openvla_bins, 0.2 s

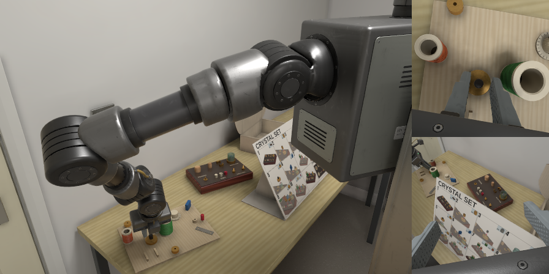R 412 -181 1099, -82 51 24, -8 -54 84, 110. L -173 294 955, -14 66 73, 92 -19 35, 26. Base. Camera 709, -3 -91 -42

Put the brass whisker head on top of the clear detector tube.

128 128 128 128 128 128 255 128 135 132 128 128 128 61 128 128 128
